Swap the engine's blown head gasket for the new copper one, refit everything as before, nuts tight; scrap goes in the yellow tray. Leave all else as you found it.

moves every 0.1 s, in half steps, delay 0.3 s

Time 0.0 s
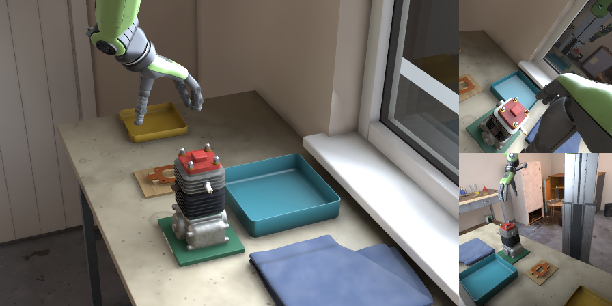C531 R472670571500600500578500562096t515488623i521606624m504606625r487607622e461565509

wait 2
Ri501500500r500489501
Ri502500500m501500500r500458494
Ri502500500m502500500r502437467
Rm502500500r503450448
Rr502478458
Rr501496479
Rr500499493
Rr500500495
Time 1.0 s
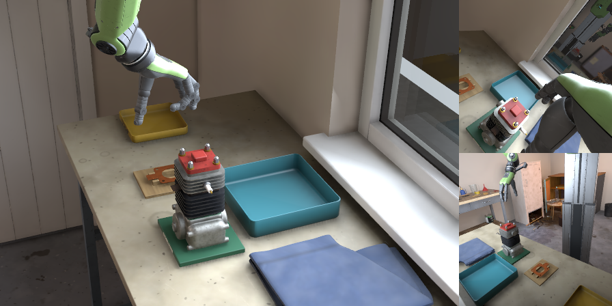C531 R472670571500600500578500562096t515488623i523605624m505606625r488550602e461565509

R501500498502502499500
R503498495506504500500r500501498
R506498492510508499500
R508500490515512500500
R506502490518514499500
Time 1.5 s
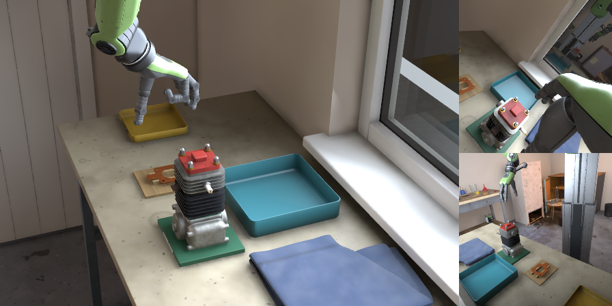C531 R472670571500600500579500562096t515488623i523606624m506606625r490540567e460566508

R506502492520516499500
R503504495522516498500
R500506500523514500500
R500508506523514500500
R499508511522514498500
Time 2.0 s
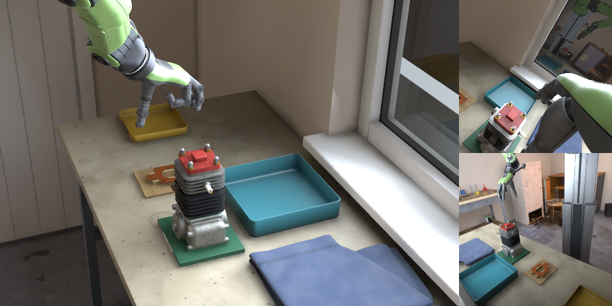C531 R474670569501599514585492552096t515488623i523606624m506606625r490540566e450578492

R498508515522514498500
R496508518522514496500
R497510521520514497500
R498510525517514495500
R499508527515512496500
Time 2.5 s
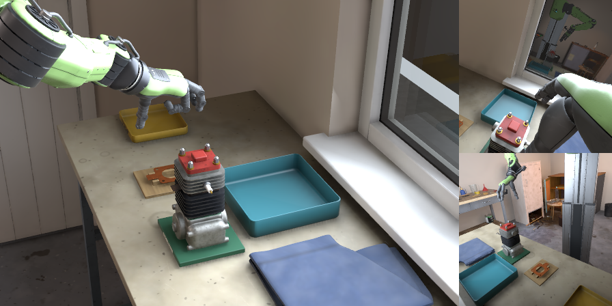C531 R474672571505594534591482538096t515488623i523606624m506606625r490540566e432601480

R498508532513512494500
R499510533507512494500
R499510535503514495500
R500510537495512497500
R500512539489508497500
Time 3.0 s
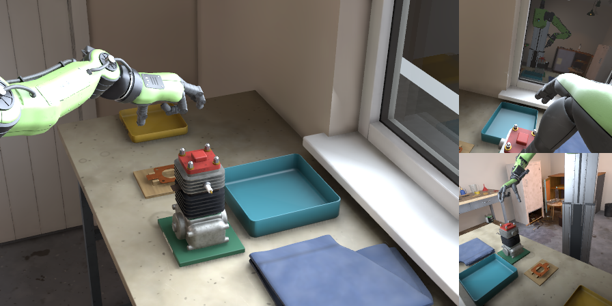C531 R473674578513587547593473524096t515488623i523606624m506606625r490540566e413627483

R501514543481504499500
R502516547473500501500
R500518556464490504500
R501520564455478508500
R500520568451466509500
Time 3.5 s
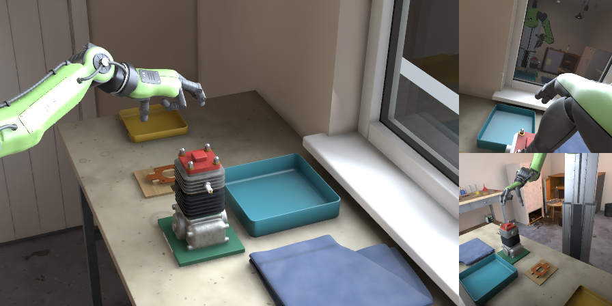C531 R474678588520590540594471517096t515488623i523606624m506606625r490540566e399651504

R499518566451456509500
R499512556459456509500
R497506542469464508500
R497502526483476505500
hold
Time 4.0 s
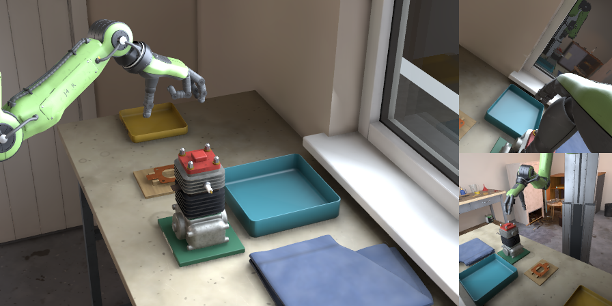C531 R474683603510599505588489546096t515488623i523606624m506606625r490540566e399664540

R499498502
hold
hold
B499500494
B496500480
